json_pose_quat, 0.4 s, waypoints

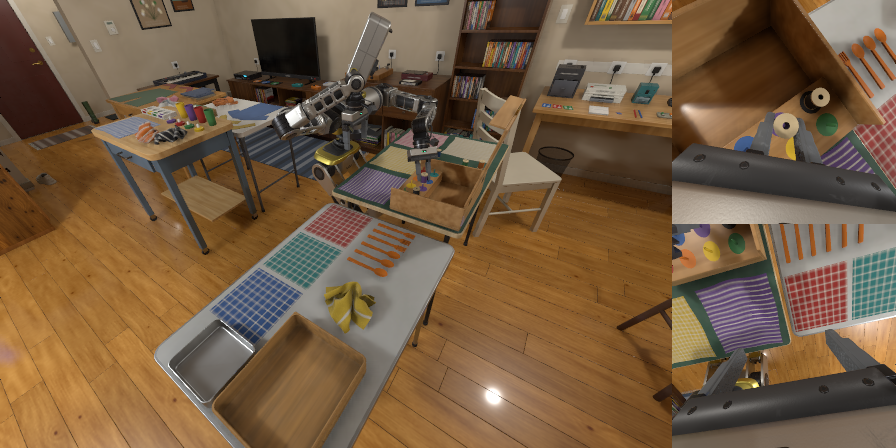R 282 -336 282, 0 0 -100, 6 -100 0, 110. L 512 -178 111, 36 -35 -86, -69 -72 0, 27. Base. Camera 899 -1179 728, -52 57 -63, 78 63 -7
{"right": {"position": [0.282, -0.336, 0.282], "rotation": [0.001, -1.000, -0.028, 0.001], "gripper": 0.110}, "left": {"position": [0.512, -0.178, 0.111], "rotation": [0.098, 0.895, -0.361, 0.242], "gripper": 0.027}, "base": [0.000, 0.000, 0.000]}

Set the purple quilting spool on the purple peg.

{"left": {"position": [0.512, -0.178, 0.099], "gripper": 0.000}}
